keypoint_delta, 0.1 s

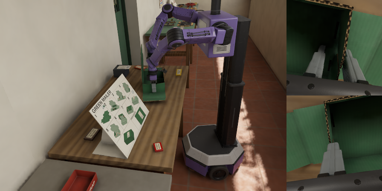R 23 700 1699, 0 100 0, -2 0 -100, 0. L 18 749 1453, 0 100 0, -3 0 -100, 36. Base. Camera 781, -4 48 88, 100 8 0

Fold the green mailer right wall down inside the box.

R499502500 L499500500501500536499500464 B500500500
